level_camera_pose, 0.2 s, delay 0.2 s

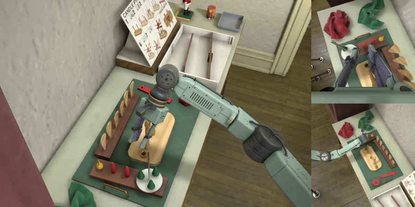R -31 926 657, -36 85 -39, -75 -1 66, 27. Base. Camera 1910, 2 75 66, 100 -3 0
R492732414464585461425499566027 B500500500

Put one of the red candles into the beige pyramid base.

R487750411470587460419500559027
